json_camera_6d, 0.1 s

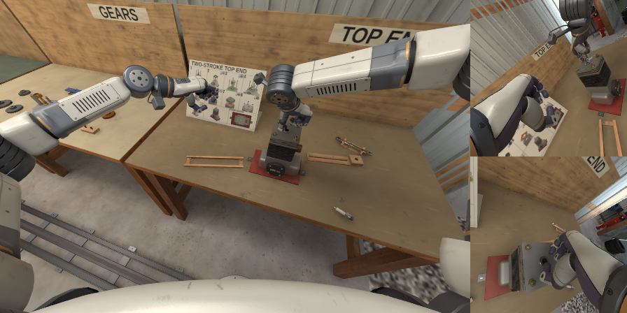R 189 -102 606, 0 64 77, 81 -45 37, 10, tips 17 29 106, 18 65 108, 6 43 75, -10 40 66, -21 39 60. L -85 -178 589, 45 38 81, -77 62 14, 10, tips 18 -29 106, 18 -65 108, 6 -44 74, -10 -40 66, -21 -39 59. Base. Head 0 50. Camera 633, 0 -64 -77
{"right": {"position": [0.189, -0.102, 0.606], "rotation": [-0.585, -0.619, 0.525, 0.811, -0.450, 0.373], "gripper": 0.010, "thumb": [0.017, 0.029, 0.106], "index": [0.018, 0.065, 0.108], "middle": [0.006, 0.043, 0.075], "ring": [-0.010, 0.040, 0.066], "little": [-0.021, 0.039, 0.060]}, "left": {"position": [-0.085, -0.178, 0.589], "rotation": [0.449, 0.689, -0.570, -0.774, 0.618, 0.137], "gripper": 0.010, "thumb": [0.018, -0.029, 0.106], "index": [0.018, -0.065, 0.108], "middle": [0.006, -0.044, 0.074], "ring": [-0.010, -0.040, 0.066], "little": [-0.021, -0.039, 0.059]}, "base": [0.000, 0.000, 0.000], "head": [-0.001, 0.879]}

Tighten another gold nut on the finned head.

{"right": {"position": [0.180, -0.116, 0.618], "rotation": [-0.893, -0.344, 0.289, 0.450, -0.684, 0.574], "gripper": 0.010, "thumb": [0.017, 0.029, 0.106], "index": [0.018, 0.065, 0.108], "middle": [0.006, 0.043, 0.075], "ring": [-0.010, 0.041, 0.066], "little": [-0.021, 0.039, 0.060]}, "left": {"position": [-0.085, -0.178, 0.590], "rotation": [0.449, 0.689, -0.570, -0.774, 0.618, 0.137], "gripper": 0.010, "thumb": [0.018, -0.029, 0.106], "index": [0.018, -0.065, 0.108], "middle": [0.006, -0.044, 0.074], "ring": [-0.010, -0.040, 0.066], "little": [-0.021, -0.039, 0.059]}, "base": [0.000, 0.000, 0.000], "head": [-0.002, 0.879]}
